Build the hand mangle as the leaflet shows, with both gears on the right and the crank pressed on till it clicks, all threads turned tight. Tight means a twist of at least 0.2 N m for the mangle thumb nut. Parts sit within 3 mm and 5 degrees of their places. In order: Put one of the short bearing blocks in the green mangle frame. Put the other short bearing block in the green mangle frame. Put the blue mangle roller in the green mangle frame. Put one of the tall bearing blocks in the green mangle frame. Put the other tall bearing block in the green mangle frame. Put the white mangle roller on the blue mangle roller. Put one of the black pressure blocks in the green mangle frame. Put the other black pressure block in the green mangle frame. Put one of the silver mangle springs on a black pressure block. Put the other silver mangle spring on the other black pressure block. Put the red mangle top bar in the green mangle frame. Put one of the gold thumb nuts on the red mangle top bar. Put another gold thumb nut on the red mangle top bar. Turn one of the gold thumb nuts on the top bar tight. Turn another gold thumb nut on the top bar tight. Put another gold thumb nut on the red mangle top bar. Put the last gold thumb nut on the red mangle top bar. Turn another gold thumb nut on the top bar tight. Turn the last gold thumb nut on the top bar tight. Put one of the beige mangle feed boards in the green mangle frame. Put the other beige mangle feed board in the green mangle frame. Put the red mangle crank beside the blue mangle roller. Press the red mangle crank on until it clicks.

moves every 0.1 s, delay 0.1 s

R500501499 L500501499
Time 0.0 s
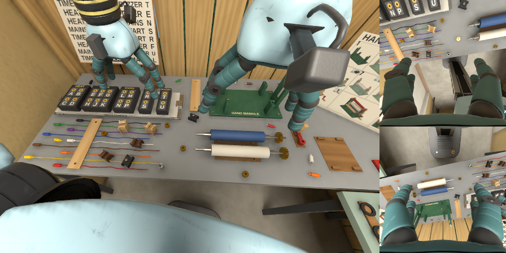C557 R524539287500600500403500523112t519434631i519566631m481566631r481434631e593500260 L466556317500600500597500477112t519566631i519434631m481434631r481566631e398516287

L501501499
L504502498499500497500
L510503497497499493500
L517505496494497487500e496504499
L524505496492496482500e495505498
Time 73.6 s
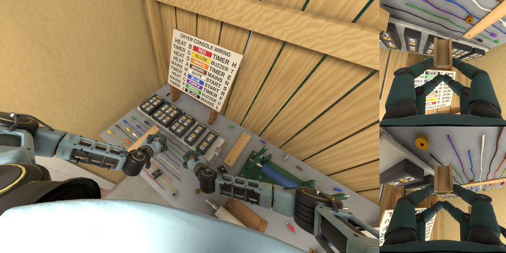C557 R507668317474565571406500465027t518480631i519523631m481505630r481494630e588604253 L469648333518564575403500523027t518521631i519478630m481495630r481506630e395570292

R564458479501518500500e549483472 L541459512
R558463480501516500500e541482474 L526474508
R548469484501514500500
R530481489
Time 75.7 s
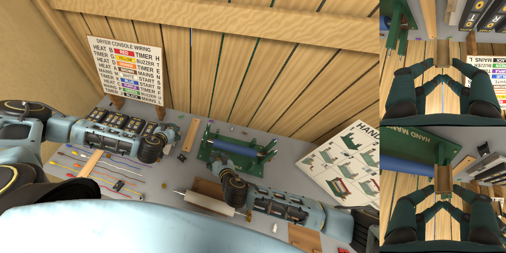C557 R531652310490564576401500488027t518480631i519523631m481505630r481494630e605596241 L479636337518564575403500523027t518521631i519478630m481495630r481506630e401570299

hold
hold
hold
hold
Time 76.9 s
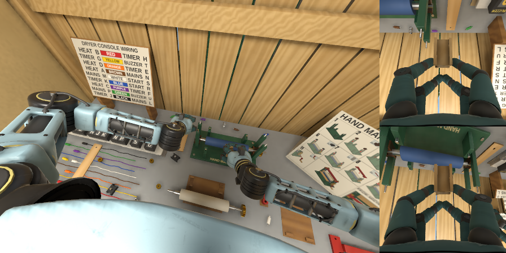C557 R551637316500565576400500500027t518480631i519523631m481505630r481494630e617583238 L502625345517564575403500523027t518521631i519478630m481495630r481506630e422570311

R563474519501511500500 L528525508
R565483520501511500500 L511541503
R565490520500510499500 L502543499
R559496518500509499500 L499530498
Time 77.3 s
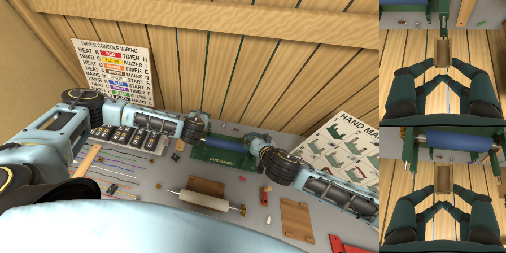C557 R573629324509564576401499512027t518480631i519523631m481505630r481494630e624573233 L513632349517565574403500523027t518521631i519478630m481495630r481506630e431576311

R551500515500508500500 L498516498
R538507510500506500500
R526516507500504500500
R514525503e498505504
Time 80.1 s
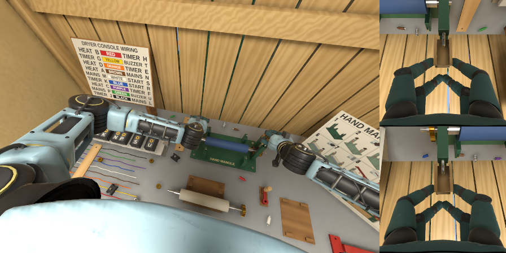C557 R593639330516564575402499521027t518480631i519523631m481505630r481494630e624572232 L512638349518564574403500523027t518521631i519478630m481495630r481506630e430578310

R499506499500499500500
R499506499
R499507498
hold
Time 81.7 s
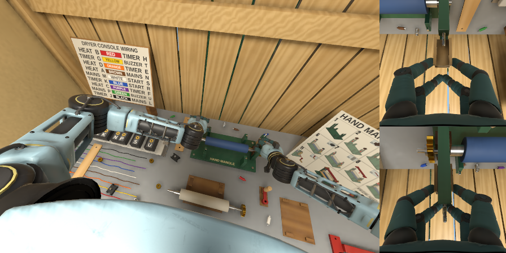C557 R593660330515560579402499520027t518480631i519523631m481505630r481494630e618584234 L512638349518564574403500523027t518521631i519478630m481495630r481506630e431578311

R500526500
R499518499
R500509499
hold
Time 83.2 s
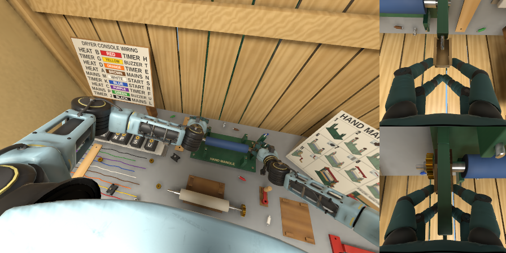C557 R593667331515560579402499520026t518480631i519523631m481505630r481494630e615588235 L512640349516563576402500520027t518521631i519478630m481495630r481506630e431579310

L500507499
Le503499501
hold
hold
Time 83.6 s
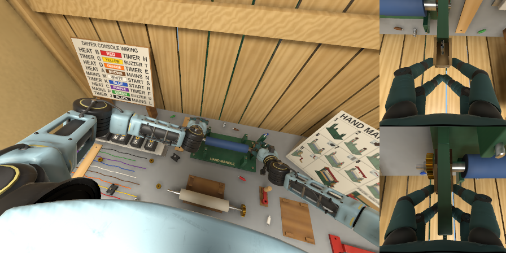C557 R593667331515560579402499520026t518480631i519523631m481505630r481494630e615588235 L512642349516563576402500521027t518521631i519478630m481495630r481506630e432580310

hold
L499513499
L499525500
L499535499
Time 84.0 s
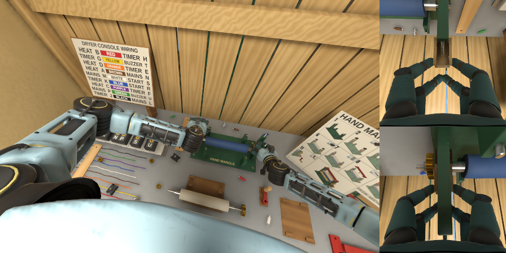C557 R593667331515560579402499520026t518480631i519523631m481505630r481494630e615588235 L512644349516563576402500520027t518521631i519478630m481495630r481506630e433581309

L499537500
L499538499
L499537500e512514493
L499534500
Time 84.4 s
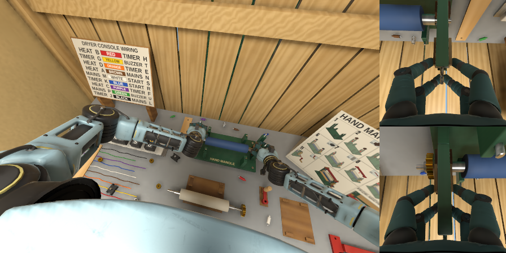C557 R593667331515560579402499520026t518480631i519523631m481505630r481494630e615588235 L512657349516563576402500520027t518521631i519478630m481495630r481506630e436587307

L498531500500500501500
L499523501
L499516501
L499509501
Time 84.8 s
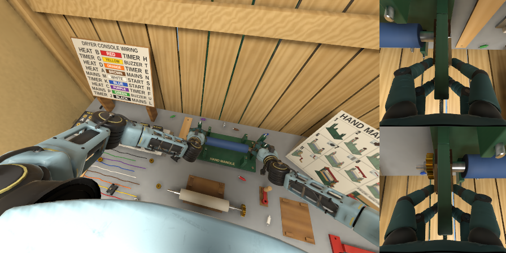C557 R593667331515560579402499520026t518480631i519523631m481505630r481494630e615588235 L511666349516563576402500520027t518520631i519478631m481495630r481506630e439590305

hold
hold
hold
L500501500500500500500
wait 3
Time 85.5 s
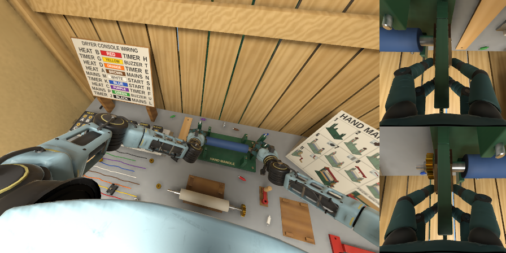C557 R593667331515560579402499520027t518480631i519523631m481506630r481494630e615588235 L512667349516563576402500520027t518521631i519478631m481495630r481506630e440590304

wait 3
Rm500488493r500512493 Lm500512493r500487493
Rt500508498i500488497m500492496r500508496 Lt500493498i500512497m500508496r500491496
Rt500502499i500496499m500499499r500501499 Lt500498499i500503499m500501499r500499499
Rt500499500i500501500m500503500r500497500 Lt500501500i500499500m500497500r500504500
Rt500497500i500503500m500505500r500495500 Lt500503500i500497500m500495500r500506500
Rt500495500i500505500m500508500r500492500 Lt500505500i500495500m500491500r500508500
Rt500488500i500512500m500521501r500479501 Lt500512500i500487500m500474501r500520501
Rt500491500i500509500 Lt500508500i500491500m500471501
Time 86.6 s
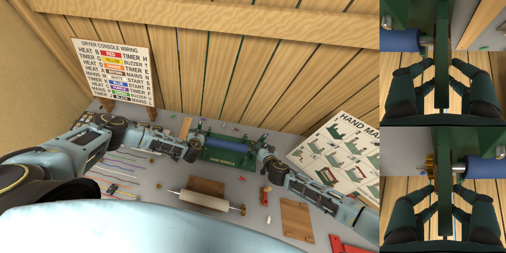C557 R593668330515560578402499520035t518476631i519527631m481512630r481488630e615588235 L511667349516563576402500520035t518525631i519474631m481490629r481513630e440590304

Rt500497500i500503500m500515501 Lt500502500i500497500m500473501r500514501
Ri500496500 Li500504500m500492500r500507500
Li500504500m500502501
Ri500497500
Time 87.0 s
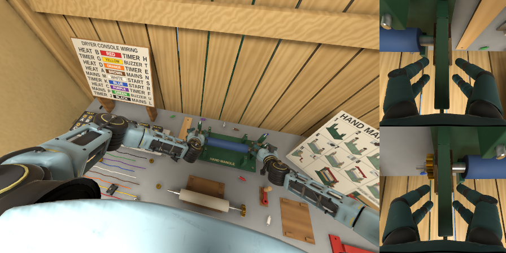C557 R593668330515560578402499520045t518470631i519531631m481529631r481471631e615588235 L511667349516563576402500520045t518530631i519469631m481465630r481529631e440590304

Lm500505501r500499500
R498498496 L498498495m500503500r500499500
R496488483 L495487482
R492478468t500493500i500507500m500508500r500492500 L491473468499499500500t500502500i500499500m500499500r500502500
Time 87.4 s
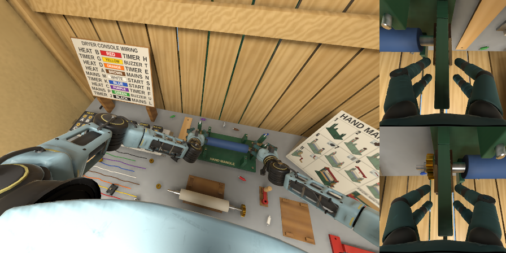C557 R593667330515560578402499520043t518470631i519530631m481529631r481471631e616587233 L511667348516563576402500520043t518529631i519470631m481470631r481529631e438590304

R488469451499503500500t500491500i500509500m500509500r500491500 L490456457498494500500
R484468442496508502500 L487449456496486500500e488493503
R478478439491519505500 L478459463492474499500i500499500e496500499
R470493441486528508500 L465478471489463499500m500499500e499508494
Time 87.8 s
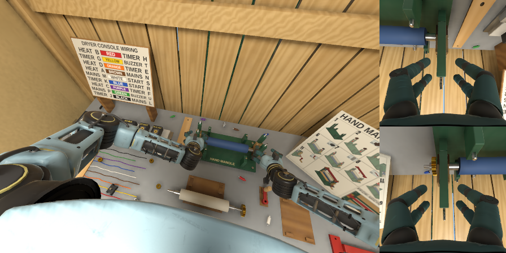C557 R589657314519562576403499525059t518462631i519537631m481537631r481463631e621580225 L508653335509565575401501511045t518531631i519470631m481470631r481531631e433588305

R458507449483535511500 L451499474487455497500e493515487
R447516457481538513500 L441512473486452496500
R438520465482539515500 L435519471486452495500
R433523468483539517500 L433522470487452494500
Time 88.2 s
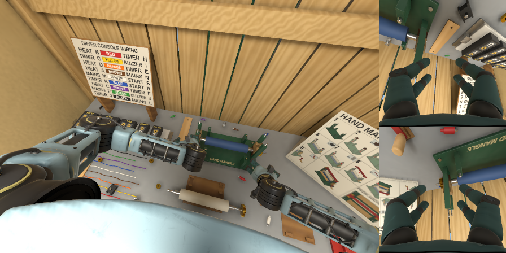C557 R576659296535579551422495562060t518462631i519538631m481538631r481462631e613592228 L491652325477577560408503461046t518531631i519469631m481469631r481531631e428593299

R432524470485538518500 L432524470488452492500
R432525471487538520500e448539509 L432524471490452490500
R433525471490538521500 L431523471492452489500
R434525471492538522500 L431523470493452488500e445484470
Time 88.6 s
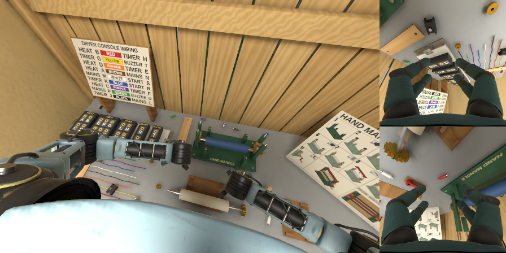C557 R553668285532593519459496591060t518462631i519538631m481538631r481462631e595607231 L467660314460587530443502418046t518531631i519469631m481469631r481531631e413595289

R435525471495538523500 L431523470495452487500e444474469
R438524471497537523500 L432523470497453486500e444464469
R446521474498532520500 L432523470499453485500
R457517479498526516500 L432523469501453485500
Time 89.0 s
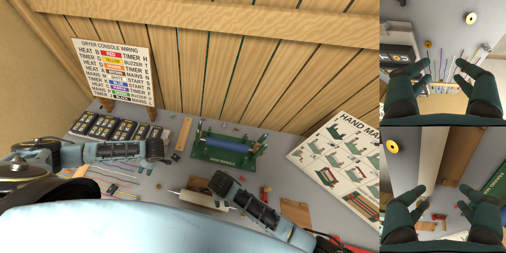C557 R530677274511599502504497600060t518462631i519538631m481538631r481462631e582614224 L444668303466594503498502400046t518531631i519469631m481469631r481531631e394584278

R474511488499516510500 L431522469504453486500
L431522470506454487500
L432523469507454487500
L434522470508455488500
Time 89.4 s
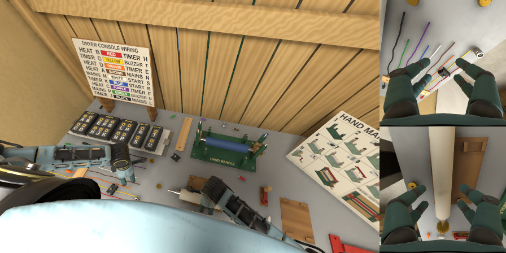C557 R521680270500600499523500597060t518462631i519538631m481538631r481462631e578615221 L421676292484599493552503415046t518531631i519469631m481469631r481531631e382565270

L440520473509459489500
R500501499 L451516477508466491500
L470510485505478494500
L487505492
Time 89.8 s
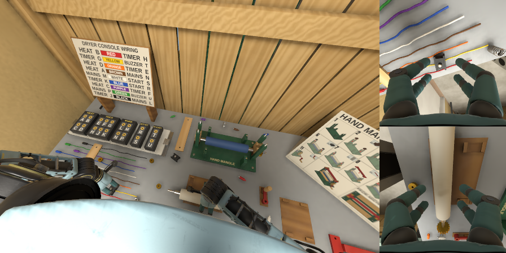C557 R521680270500600500523500597060t518462631i519538631m481538631r481462631e578615221 L401683283499600499585501448046t518531631i519469631m481469631r481531631e380556268

hold
hold
hold
hold
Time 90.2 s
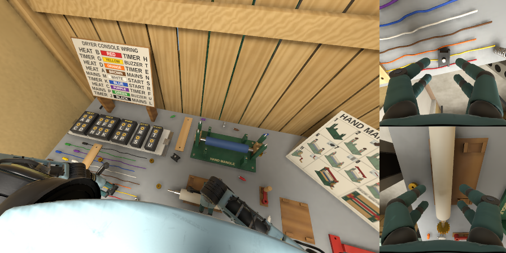C557 R521680270500600500523500597060t518462631i519538631m481538631r481462631e578615221 L399683282500600500588500453046t518531631i519469631m481469631r481531631e380556267

R501501500
R502502500 L502501500
L503501500
hold
hold
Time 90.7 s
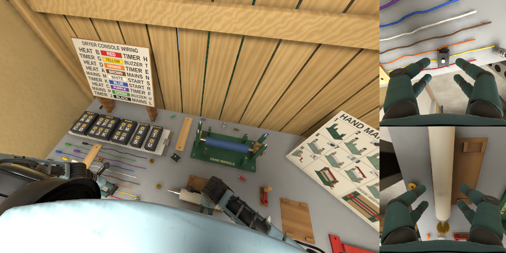C557 R521680270500600500523500597060t518462631i519538631m481538631r481462631e578615221 L400683282500600500588500453046t518531631i519469631m481469631r481531631e380556267

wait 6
R500511499501500500500
R499521499
R499530499
R499530499
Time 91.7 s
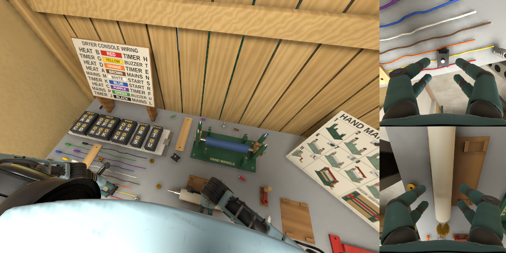C557 R521684270501600500523500597060t518462631i519538631m481538631r481462631e577615221 L400683282500600500588500453046t518531631i519469631m481469631r481531631e380556268

R500527500
R500521500
R500513500
hold
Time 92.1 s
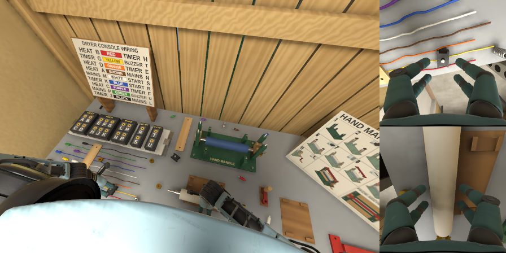C557 R521693270500600500523500597060t518462631i519538631m481538631r481462631e575616221 L400683282500600500588500453046t518531631i519469631m481469631r481531631e380556267

hold
Rt500505500i500495500m500495500r500505500
hold
Rt500505500i500495500m500495500r500505500
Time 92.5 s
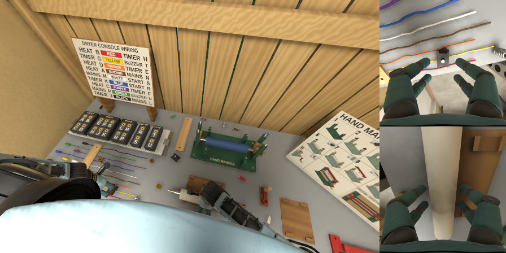C557 R521694270500600500523500597057t518464631i519537631m481536631r481464631e575616221 L400683282500600500588500453046t518531631i519469631m481469631r481531631e380556267

Rt500505500i500495500m500495500r500505500
Rt500505500i500495500m500495500r500505500
Rt500505500i500495500m500495500r500505500
Rt501500500i500499500m500499500r500501500
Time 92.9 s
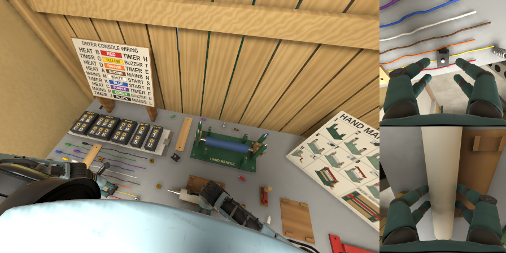C557 R521694270500600500523499597046t519469631i519531631m481531631r481469631e575616221 L400683282500600500588500453046t518531631i519469631m481469631r481531631e380556268

Rt500510498i500484496m500484496r500515497
Rt500520494i500469489m500469489r500530490
Rt500527491i500459483m500459482r500540483
hold
Ri500461483
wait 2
L500511499
L500522499
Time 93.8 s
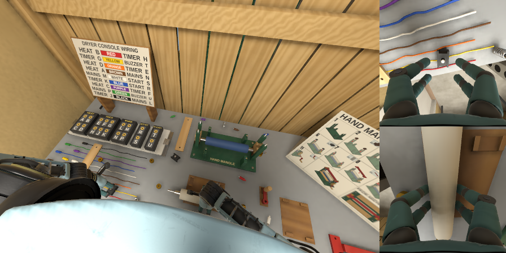C557 R521694270500600500523500597042t519471630i519530631m481530631r481471631e575616221 L400683282500600500588500453046t518531631i519469631m481469631r481531631e380557267

L501530499
L501531499
L501527499
L501521499
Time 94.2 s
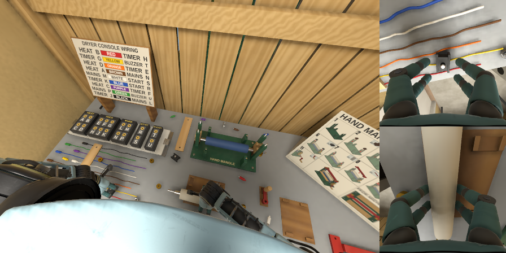C557 R521694270500600500523500597042t519471630i519530631m481530631r481471631e575616221 L400693282500600500588500453046t518531631i519469631m481469631r481531631e381567266

L501513500
hold
hold
Lt500495500i500505500m500505500r500495500
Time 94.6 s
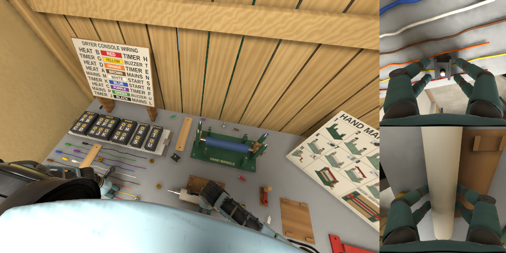C557 R521694270500600500523500597042t519471630i519530631m481530631r481471631e575616221 L400697282500600500588500453046t518531631i519469631m481469631r481531631e382570266

hold
Lt500495500m500505500r500495500
Lt500495500i500505500m500505500r500495500
Lt500495500i500505500m500505500r500495500
